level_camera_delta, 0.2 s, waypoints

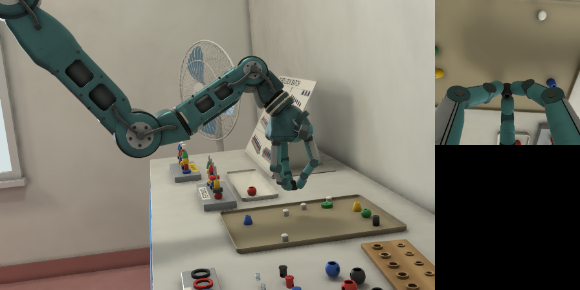R 132 292 1077, 1 100 0, -95 1 31, 12, tips 0 -15 152, 12 7 152, -12 7 152. Base. Camera 1163, -2 18 98, 100 9 0

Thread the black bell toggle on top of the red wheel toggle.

R465487543500489501488t500507497i490494494m511494494 B500500500
